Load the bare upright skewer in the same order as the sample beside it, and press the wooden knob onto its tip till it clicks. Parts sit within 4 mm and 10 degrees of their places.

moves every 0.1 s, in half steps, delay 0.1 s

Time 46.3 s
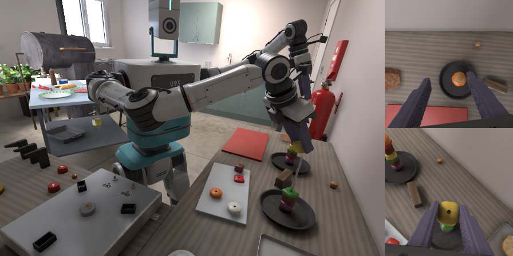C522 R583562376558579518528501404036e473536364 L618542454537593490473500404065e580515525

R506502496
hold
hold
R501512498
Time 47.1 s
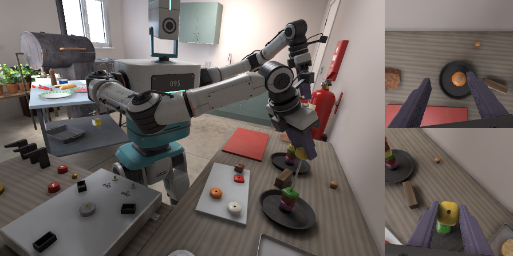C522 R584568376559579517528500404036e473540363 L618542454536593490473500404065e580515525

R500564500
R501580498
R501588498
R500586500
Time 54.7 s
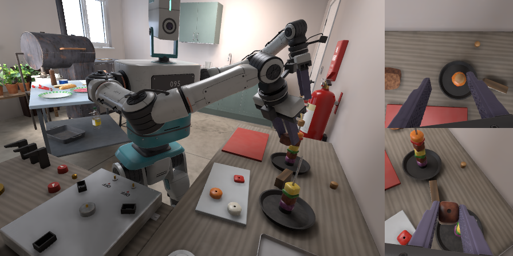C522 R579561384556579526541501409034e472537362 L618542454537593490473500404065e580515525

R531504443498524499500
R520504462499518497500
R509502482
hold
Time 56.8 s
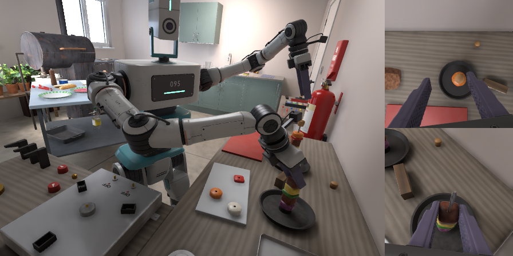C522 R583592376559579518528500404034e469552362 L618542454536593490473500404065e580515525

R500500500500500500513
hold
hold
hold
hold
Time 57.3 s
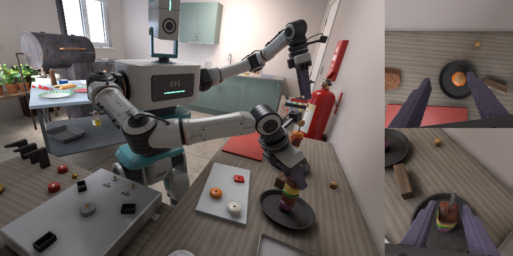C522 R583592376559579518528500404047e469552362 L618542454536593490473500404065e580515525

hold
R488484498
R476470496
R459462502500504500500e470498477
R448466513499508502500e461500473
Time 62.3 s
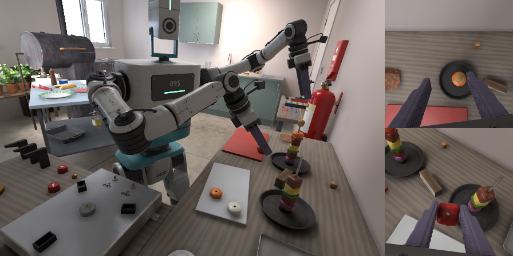C522 R567572394561579504506500400038e465547357 L618542454536593490473500404065e580515525

R554436439500482500500
R560460432501478498500
R560482432499476497500
R549498445499480497500
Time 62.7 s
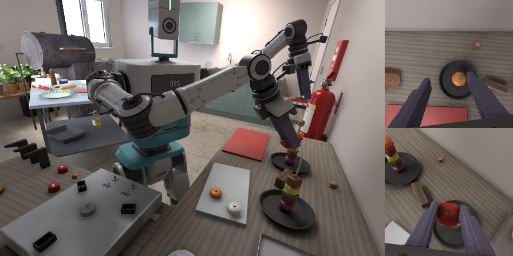C522 R579563381559579514522501402038e471539361 L618542454537593490473500404065e580515525

R532502465499488497500
R515504482498494499500
hold
hold
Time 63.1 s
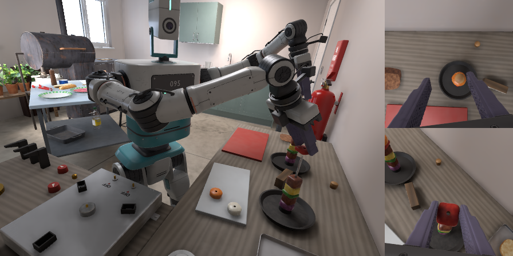C522 R583563376559579518529500404038e474538364 L618542454536593490473500404065e580515525

R501502498
hold
hold
R500510500
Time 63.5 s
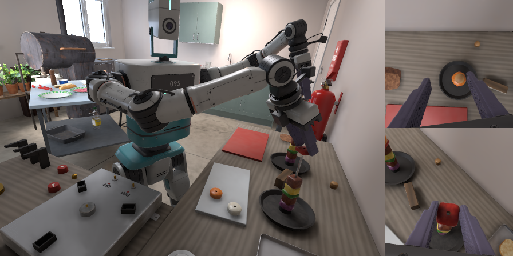C522 R583563376559579517528500404038e474538364 L618542454536593490473500404065e580515525

R501520498
R501526498
R500530500
R499540502
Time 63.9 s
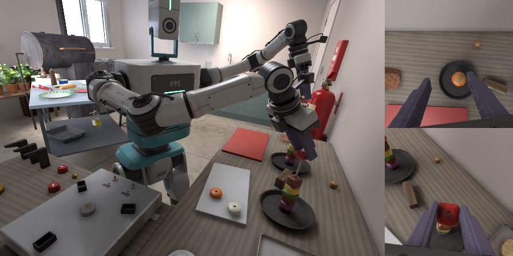C522 R583568376559579517528500404038e473541364 L618542454536593490473500404065e580515525

R500552500
R500560500
R501562498
R500550500
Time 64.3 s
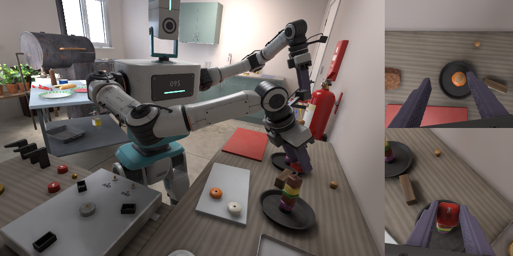C522 R583581376559579517528500404039e471548363 L618542454536593490473500404065e580515525

R500530500
R500514500
R500504500
hold
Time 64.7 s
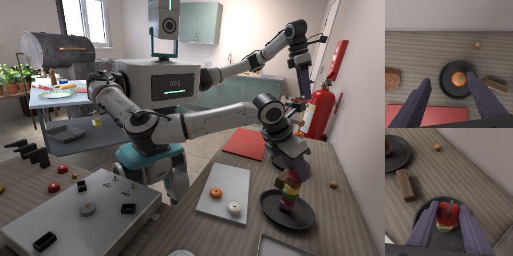C522 R583585376559579517528500404038e471550363 L618542454536593490473500404065e580515525

hold
R500500500500500500515
hold
hold
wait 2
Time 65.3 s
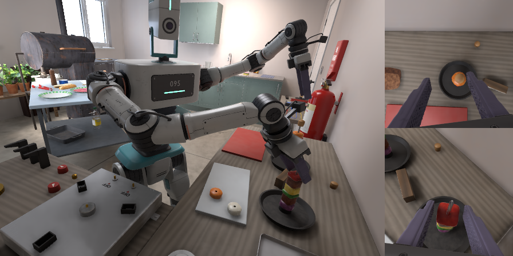C522 R583585376559579517528500404053e471550363 L618542454536593490473500404065e580515525

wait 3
R489486496
R475472493
R456462493
R439466497500502500500
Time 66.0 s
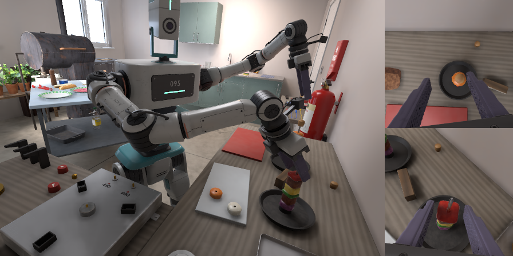C522 R580581375559579517528500404053e467549359 L618542454536593490473500404065e580515525

R426488505500504500500
R416518515502506501500
R416540521502506501500
R419550524502506501500
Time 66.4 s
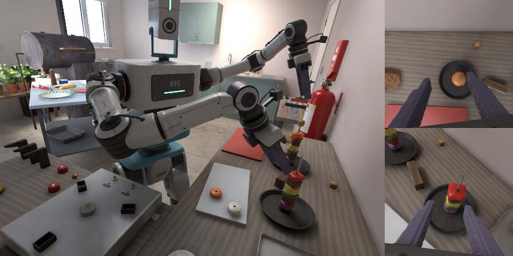C522 R563580376560579515524499403053e451554351 L618542454536593490473500404065e580515525

R419554524501506503500
R419554524501506503500
R419554524499506502500
R421552525500506500500
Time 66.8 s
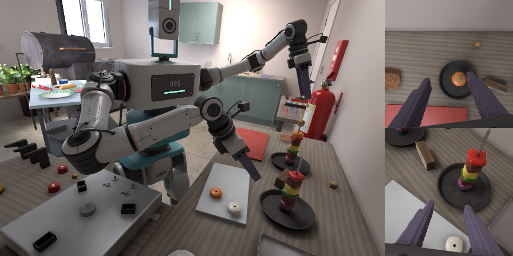C522 R545592382561579512519500402053e435561348 L618542454536593490473500404065e580515525

R426548522502506501500
R431544520501504503500
R450534516499502502500
R469522510500502500500
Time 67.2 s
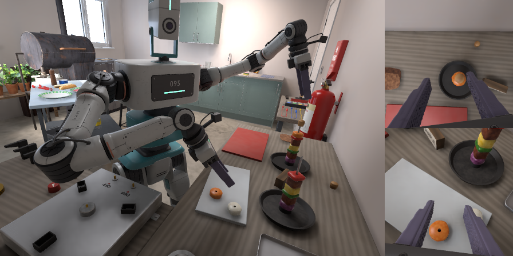C522 R530602386561579509515500401053e422566348 L618542454536593490473500404065e580515525

R483510505
hold
R500500500
hold
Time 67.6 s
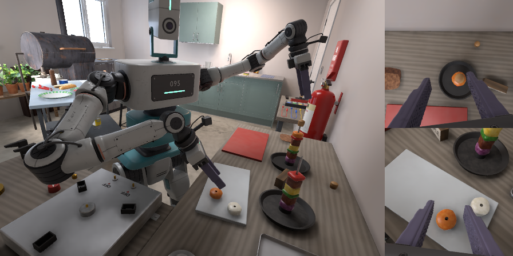C522 R527604387561579509515500401053e420567348 L618542454536593490473500404065e580515525

R500504500
R500516500
R501532498
R500544500
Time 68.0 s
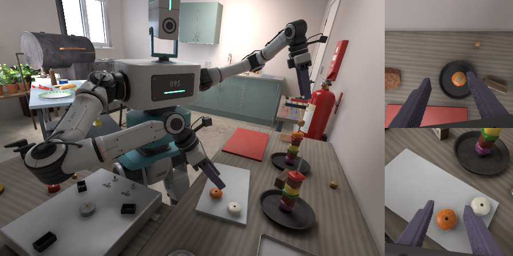C522 R527606387561579509515500401053e419569349 L618542454536593490473500404065e580515525

R500546500
R500542500
R500532500
R500518500
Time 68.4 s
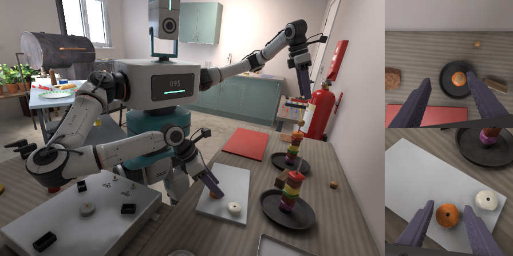C522 R527616387561579509515500401053e417573351 L618542454536593490473500404065e580515525

hold
hold
hold
R500500500499500502497
R500500500499500502496
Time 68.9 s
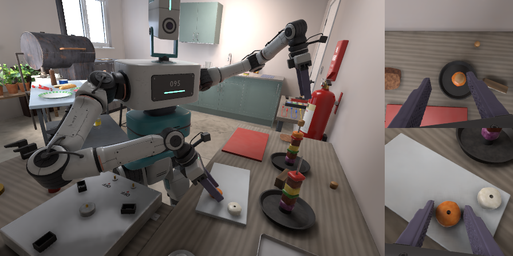C522 R527617387561579509515500401053e418573351 L618542454536593490473500404065e580515525

hold
hold
R502498501501500498497
hold
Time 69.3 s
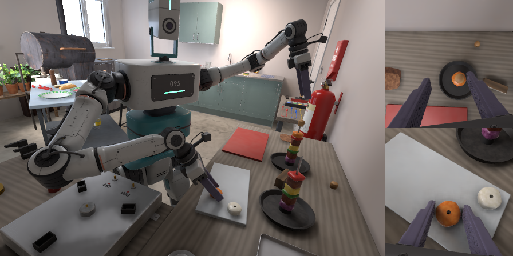C522 R527617387561579509515500401046e418573351 L618542454536593490473500404065e580515525

R500500500500500500497
hold
R500500500500500500497
hold
hold
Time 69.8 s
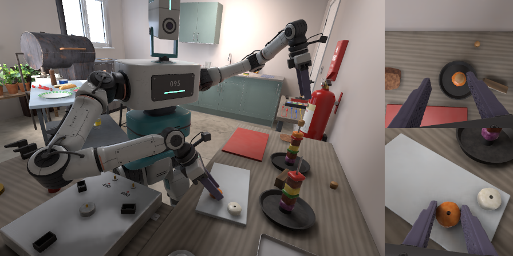C522 R527617387561579509515500401043e418573351 L618542454536593490473500404065e580515525

hold
R500482500
R501458498
R507430498
R514412497
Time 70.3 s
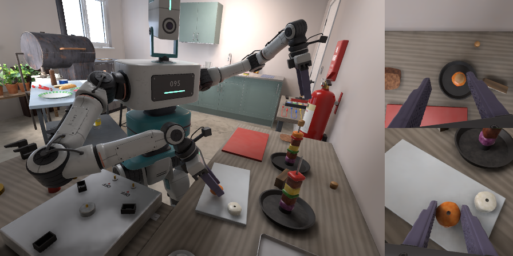C522 R528606387561579509515500401043e420570349 L618542454536593490473500404065e580515525

R532408494
R552414491500496500500
R566420488
R573424486500496500500
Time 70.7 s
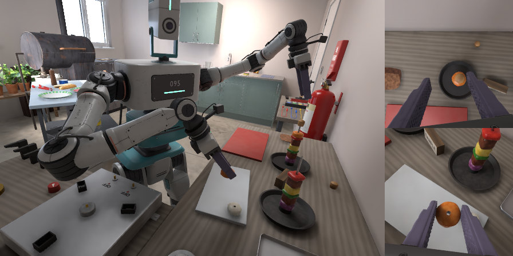C522 R538589385561579510517500401043e433561347 L618542454536593490473500404065e580515525

R576426485500496500500
R576428485500496500500
R576428485500496500500
R576430485500496500500
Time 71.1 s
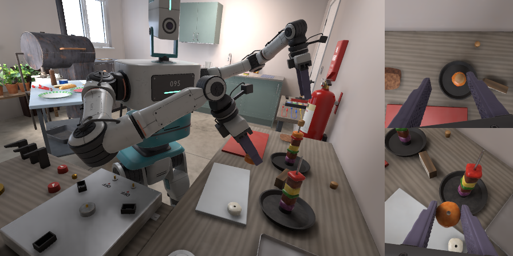C522 R554573382559579513520500402043e450551350 L618542454537593490473500404065e580515525

R583438483499494497500
R590452481499494497500
R592472480501494498500
R587490482499494497500
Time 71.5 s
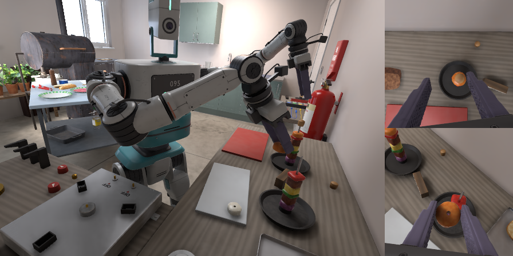C522 R573563378559579516525501403043e466541358 L618542454537593490473500404065e580515525

R567500486499496497500
R545504488499498497500
R522502491
R508502496498500499500
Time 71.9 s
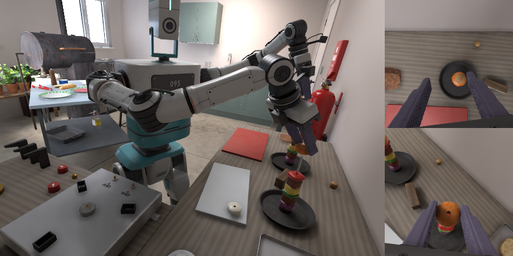C522 R584563376559579518528500404043e474538365 L618542454537593490473500404065e580515525

hold
hold
R499512497
R499524497
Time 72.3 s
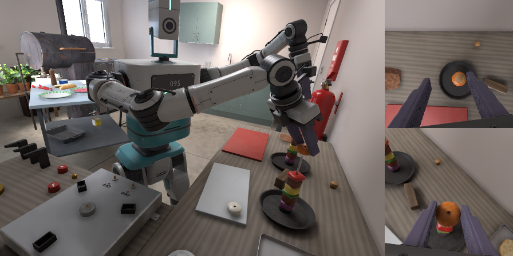C522 R584564376559579517528500404043e474538365 L618542454536593490473500404065e580515525

R501534498
R500538500
R499552502
R500564500
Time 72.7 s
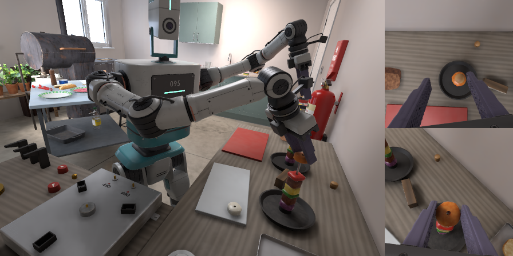C522 R584573376559579517528500404043e473543364 L618542454536593490473500404065e580515525

R500558500
R500540500
R500518500
hold
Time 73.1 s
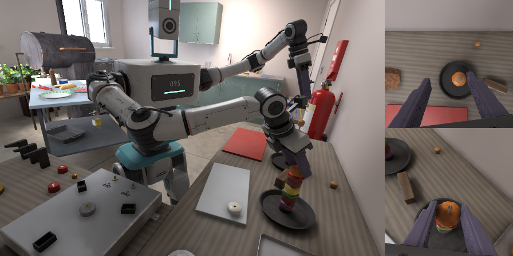C522 R584582376559579517528500404043e472549363 L618542454536593490473500404065e580515525

hold
R500500500500500500507
hold
hold
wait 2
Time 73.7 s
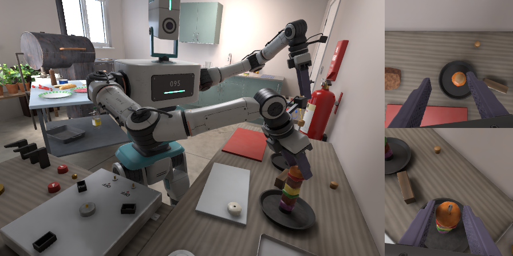C522 R584582376559579517528500404050e472549363 L618542454536593490473500404065e580515525

hold
R487484495 L514502486501496496500
R471464492 L527504471500492494500
R450446484 L536506460499492491500
R432438482502502501500 L538506460500492489500e503486467
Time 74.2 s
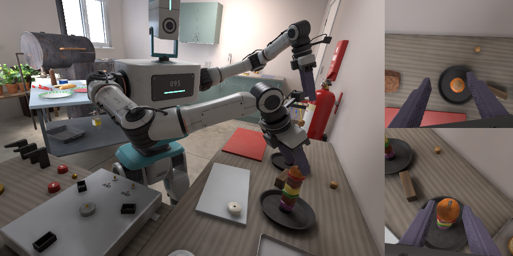C522 R578575374559579517528500404050e467547359 L623542448540591491477501403065e581513520

R418440481502504501500 L532506465499492491500e501486473
R406452479500508500500 L526506469497492490500
R397472478500510500500 L532518458497492490500
R394488477502512501500 L541528445498490489500
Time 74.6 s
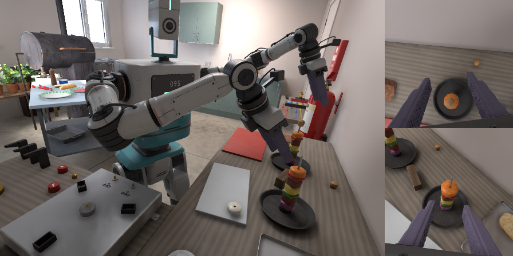C522 R555564369561578512521499402050e451545349 L631546439548588494485501401065e582511513

R392498476501512503500 L546542431498488489500
R391500478501512503500 L545552429495486490500
R394502481501512503500 L539564431494486492500
R402502482501512503500 L531574437496488492500e504518440
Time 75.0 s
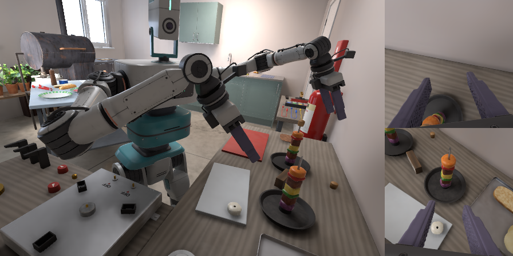C522 R534564364561579507512499401050e429548344 L640556425553585497494500400065e584513499

R426502486502508501500 L525582443496488494500e503522444
R450502491502506501500 L520588450497488497500e501526445
R476502496 L515594459498488499500
L508598467498488499500
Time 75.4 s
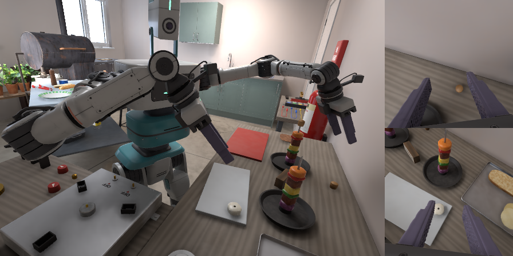C522 R523564362562579505507500400050e418548343 L644578413555583501505498400065e584519486

L501600475499488502500
L496602482499488502500
L493596489501490503500
L491588495501492503500
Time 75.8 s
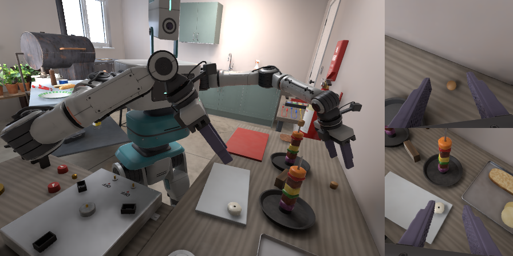C522 R523564362561579505507500400050e418548343 L644597410554584506513499401065e584529477

L491564497501494503500
L494538498502496501500e495514483
L496518499500498500500e498502489
L498510499
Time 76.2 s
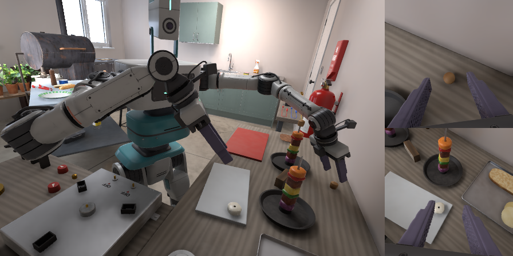C522 R523564362561579505507500400050e418548343 L642607410553585509516500401065e583534473

L500504500
hold
hold
hold
L504514501500498500477
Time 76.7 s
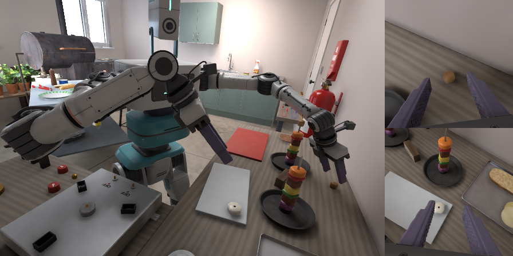C522 R523564362561579505507500400050e418548343 L642608410553585508516500401065e583534473

L510530501
L516544502
L518548502
L516542504
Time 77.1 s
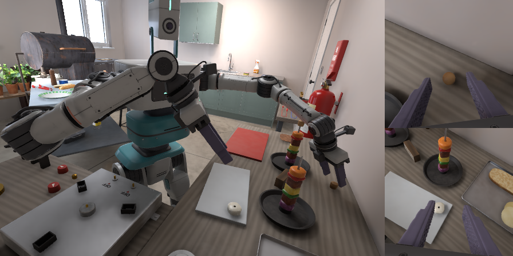C522 R523564362561579505507500400050e418548343 L645615410552585509517500401043e582539471

L512530502
L506514500
L501504498500502500500
hold
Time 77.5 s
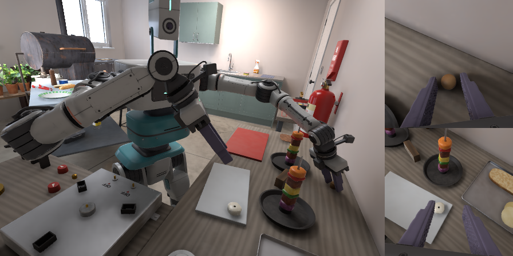C522 R523564362561579505507500400050e418548343 L647620410552585509517500401042e582542470

hold
L500500500500500500460
L500498500500500500460
L500498500500500500460
hold
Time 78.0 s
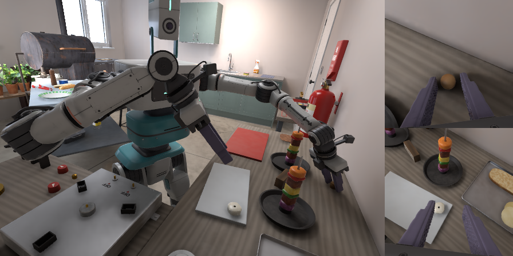C522 R523564362561579505507500400050e418548343 L647620410552585509516500401042e582541470

hold
L500502500500500500475
hold
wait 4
L494484500
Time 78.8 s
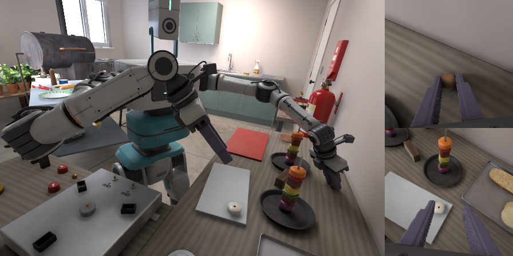C522 R523564362561579505507500400050e418548343 L647620410552585509516500401025e582541470

L485462499
L476436496
L468420495e503450514
L463410491
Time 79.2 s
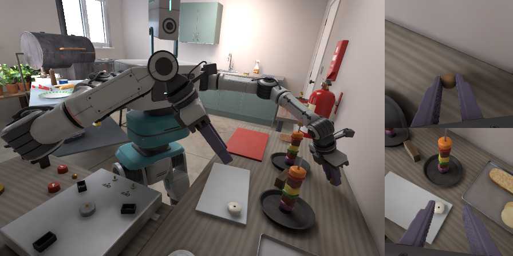C522 R523564362561579505507500400050e418548343 L643610410553585508516500401025e583534474

L459408490502502501500
L451414482502510501500
L443418475500516500500
L436424471500518500500
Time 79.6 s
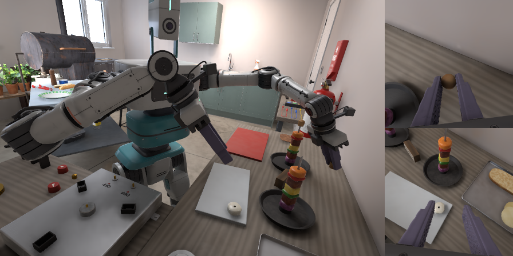C522 R523564362561579505507500400050e418548343 L633591406553585506511500401025e583524476

L433430468501520503500e489456500
L428436464501524503500
L424440462500524500500
L421446461500526500500
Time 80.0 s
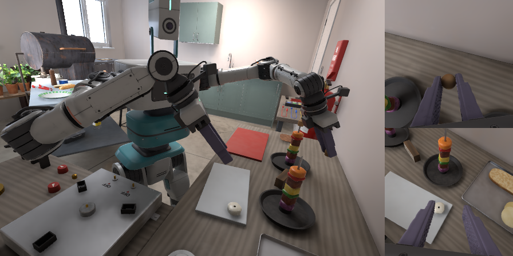C522 R523564362561579505507500400050e418548343 L617575399553585497494500400025e581516476

L417454460500526500500
L417462460500526500500
L421470461501526503500e485478482
L435480468501522503500e486480485
